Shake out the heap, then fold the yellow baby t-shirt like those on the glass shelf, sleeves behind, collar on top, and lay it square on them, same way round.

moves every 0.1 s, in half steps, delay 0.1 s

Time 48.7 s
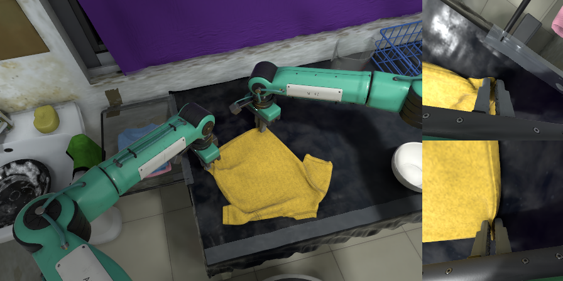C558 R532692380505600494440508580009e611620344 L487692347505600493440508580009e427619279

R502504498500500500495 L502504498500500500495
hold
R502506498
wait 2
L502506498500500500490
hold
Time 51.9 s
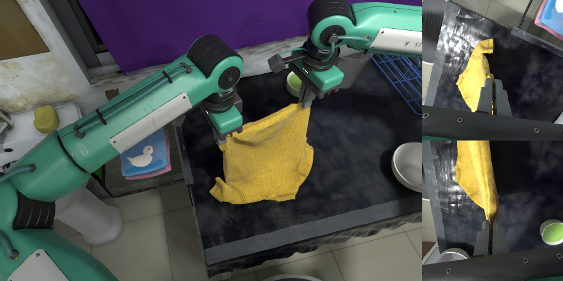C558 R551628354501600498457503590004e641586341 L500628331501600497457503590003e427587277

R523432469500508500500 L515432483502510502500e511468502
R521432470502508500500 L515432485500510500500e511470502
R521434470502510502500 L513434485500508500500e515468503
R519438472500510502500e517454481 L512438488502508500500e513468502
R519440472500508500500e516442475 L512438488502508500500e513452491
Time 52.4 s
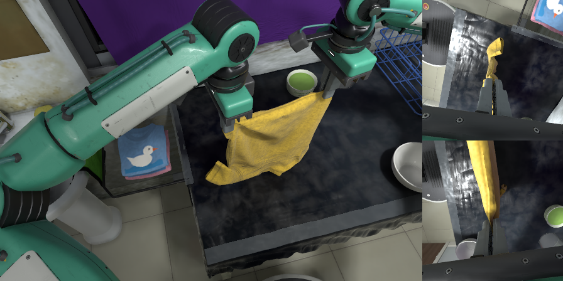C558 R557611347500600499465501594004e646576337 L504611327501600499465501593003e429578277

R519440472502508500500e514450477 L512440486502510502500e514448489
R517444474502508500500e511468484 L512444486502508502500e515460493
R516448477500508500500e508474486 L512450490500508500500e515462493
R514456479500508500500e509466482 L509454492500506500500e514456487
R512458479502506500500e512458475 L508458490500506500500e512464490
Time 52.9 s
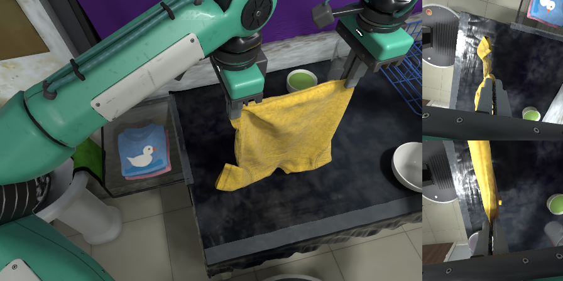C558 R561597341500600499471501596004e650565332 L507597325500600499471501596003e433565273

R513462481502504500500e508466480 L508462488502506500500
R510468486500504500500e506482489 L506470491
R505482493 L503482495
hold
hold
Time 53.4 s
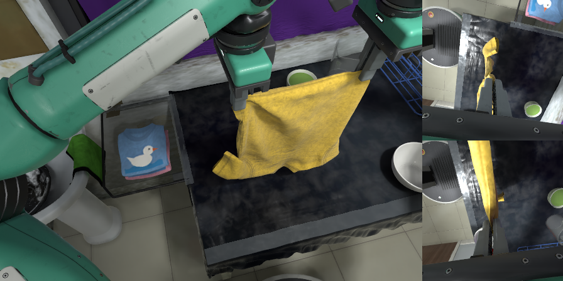C558 R563591338500600500474500597004e652560329 L508591323500600500474500597003e435561272

hold
R501498496
hold
R501498496
hold
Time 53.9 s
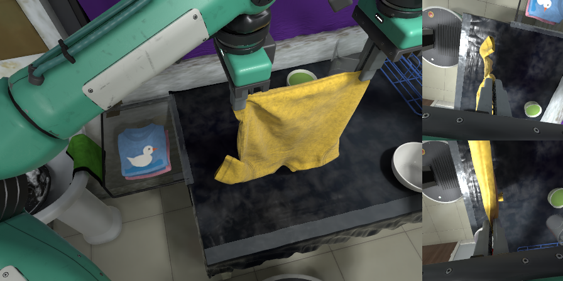C558 R563591338500600500474500597004e652560328 L508591323500600500474500597003e435561272

hold
hold
hold
hold
R491456530e481470487 L491456530e524464496
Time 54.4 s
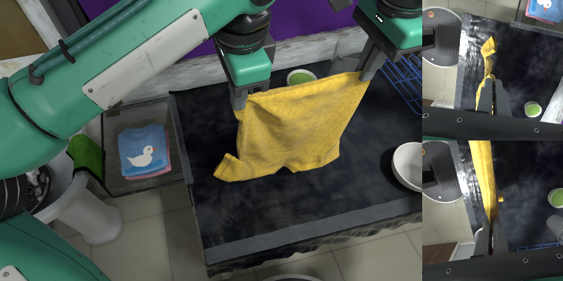C558 R563591338500600500474500597004e652560328 L508591323500600500474500597003e435561272

R487432547e470440471 L487430547e540434486
R504502481e510460469 L504502481e503464471
R525590408e552504484 L523590408e461510467
R511534461e520508498 L509534460e484510491
R484424564e458484504 L484422564e537482525
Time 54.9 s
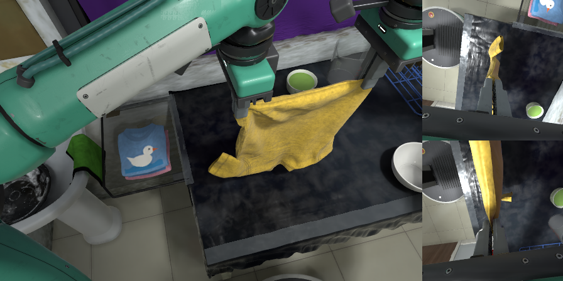C558 R564594333501600500474500596004e654553323 L509594318500600501474499597003e435555267

R488458543 L490458543e521492516
R517576440 L515576440e471522485
R522580423 L518580423502502502500
R502496491 L500494492
R489462539 L491460536
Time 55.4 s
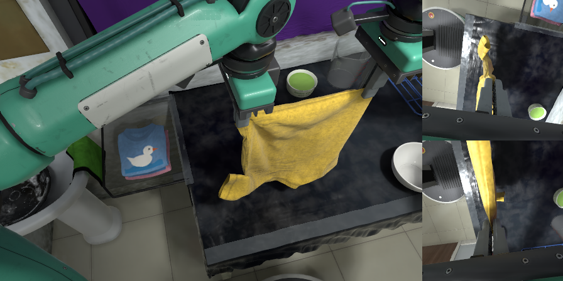C558 R564593333500600501474499597004e654553323 L509593319500600501474499597003e434555267

R492484532 L491484530
hold
hold
hold
hold
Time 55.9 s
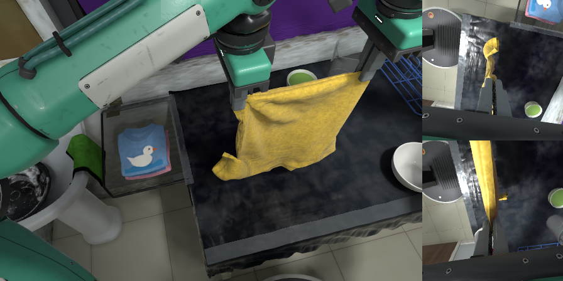C558 R563591337500600500474500597004e653553324 L508591323500600500474500597003e436555268

hold
hold
L500498500
R500498498 L500498500
hold
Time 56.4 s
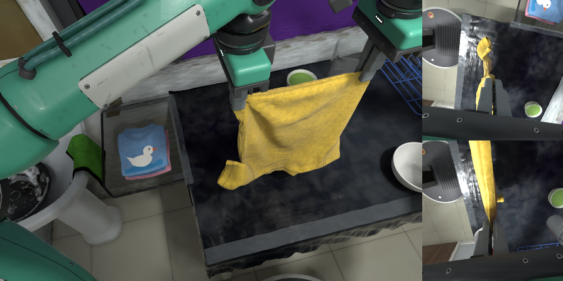C558 R563591338500600500474500597004e653553324 L508591323500600500474500597003e436555268

hold
R500500500
hold
hold
hold
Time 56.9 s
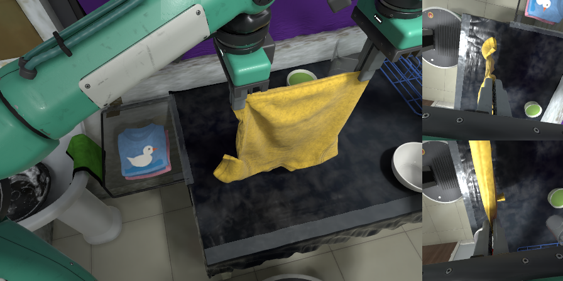C558 R563591338500600500474500597004e653553324 L508591323500600500474500597003e436555268

hold
hold
hold
hold
hold
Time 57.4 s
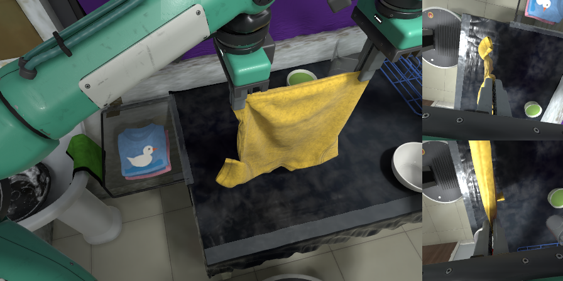C558 R563591338500600500474500597004e653553324 L508591323500600500474500597003e436555268

hold
hold
hold
hold
hold
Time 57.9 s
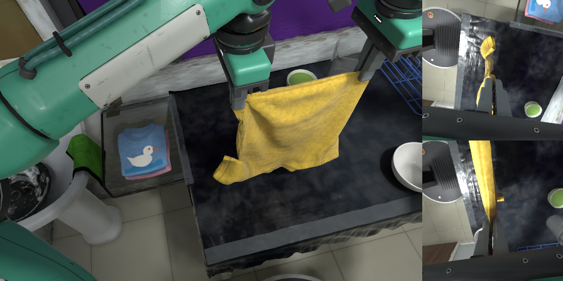C558 R563591338500600500474500597004e653553324 L508591323500600500474500597003e436555268

hold
hold
hold
hold
hold
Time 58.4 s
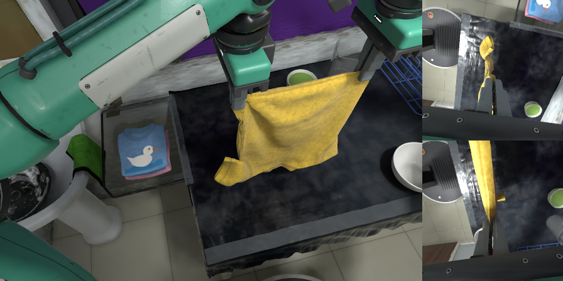C558 R563591338500600500474500597004e653553324 L508591323500600500474500597003e436555268

hold
hold
hold
hold
hold
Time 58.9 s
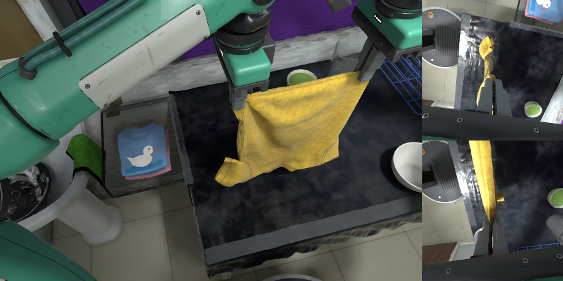C558 R563591338500600500474500597004e653553324 L508591323500600500474500597003e436555268

hold
hold
hold
hold
hold
hold
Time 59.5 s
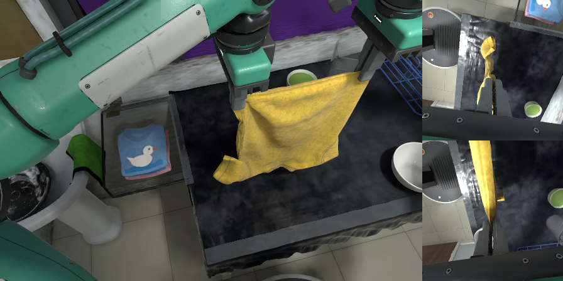C558 R563591338500600500474500597004e653553324 L508591323500600500474500597003e436555268

hold
hold
hold
hold
hold
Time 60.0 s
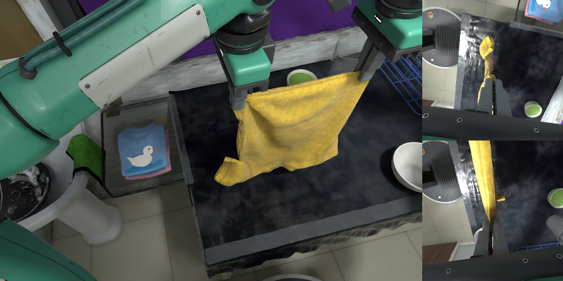C558 R563591338500600500474500597004e653553324 L508591323500600500474500597003e436555268

hold
hold
hold
hold
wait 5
R507500482 L507502484
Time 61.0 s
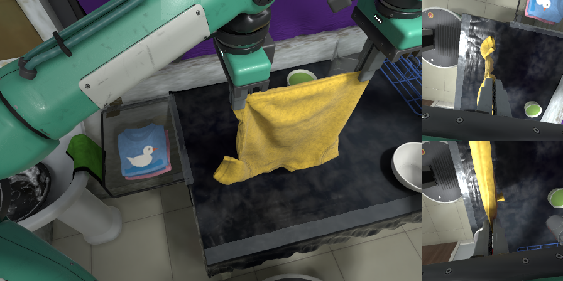C558 R563591338500600500474500597004e653553324 L508591323500600500474500597003e436555268

R514504467 L514506469
R522506453 L522506453
R526508446 L526506444e498490488
R529510439 L529510437e497488486
R530512435 L528512436e498492488
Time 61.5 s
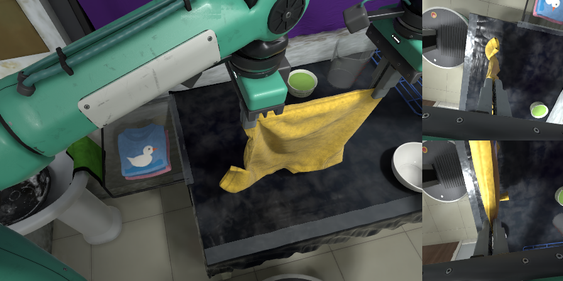C558 R568593326500600500474500597004e659554321 L513593312500600501474499597003e435553265

R530514435e531498482 L528514436e498494490
R529516437e529498482 L528516436e500492492
R526516442 L526516442
R521518449 L521518451
R516518464 L516518464
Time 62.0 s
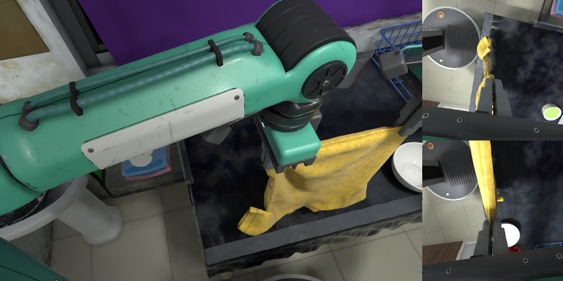C558 R575598311500600500474500597004e667554317 L521598296500600501474499597003e435551263

R510520478 L512520475
R506524489 L506524487
R501528496 L501528496
R500532500 L498534500e497510507
R498536500 L498538502
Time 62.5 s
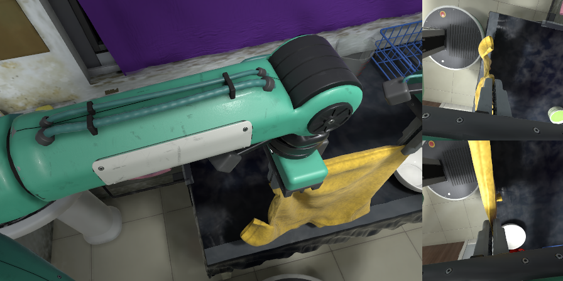C558 R577606308500600500474500597004e668556318 L522606294500600500474500597003e434553264

R498540502e500512508 L498540502
R499544504 L499542504
R496546511 L494546511
R492550522 L490550522
R484554536 L484556536498500500500e494532522
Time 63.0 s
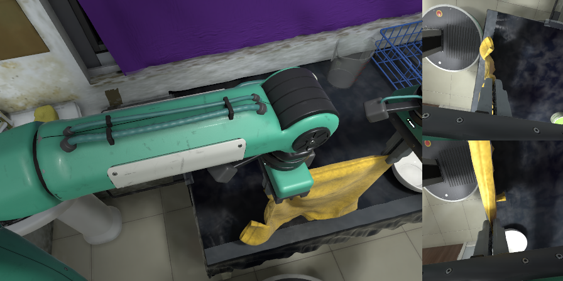C558 R576618312500600500474501597004e667561322 L521618297500600500474500597003e433558268

R479560549498500500500 L479560549498500498500e494536522
R475562560 L475562560498500498500
R472564566498500500500 L472564566
R471562571498500498500e465532531 L471564571498500500500
R471562571498500498500e463530529 L471562571498500500500
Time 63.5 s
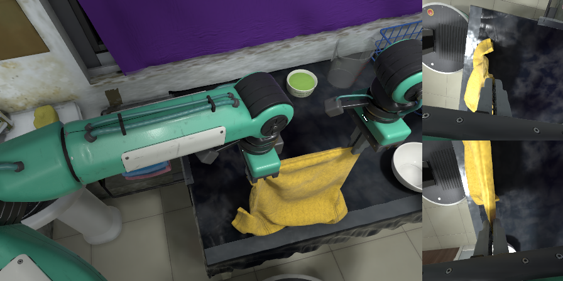C558 R570633326501600497474503597004e662569328 L515633312501600497474503597003e431567273

R470560569498500500500e465534529 L472560568498500498500
R474556564498502500500 L476556564498502498500
R479554559498502500500 L479554559498502500500e509534527
R480552555498500500500 L480552557498500500500e511534526
R480550555496500499500 L482552554498500498500e513534526
